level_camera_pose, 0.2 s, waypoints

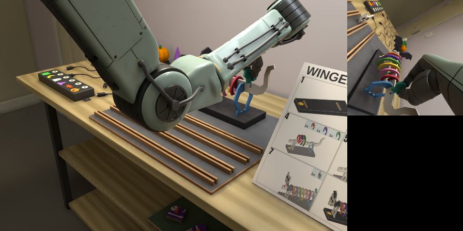R 211 298 875, 28 86 43, -52 -24 82, 0, tips 19 46 148, 23 63 151, 8 54 76, -13 51 67. Base. Camera 464, 0 44 90, 100 1 0
R553574469528586543448476582000t500500500i500500500m500500500r500500500 B500500500

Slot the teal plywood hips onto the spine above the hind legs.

R553576469528586543449475582000t508533485i506466483m500499501r500500501
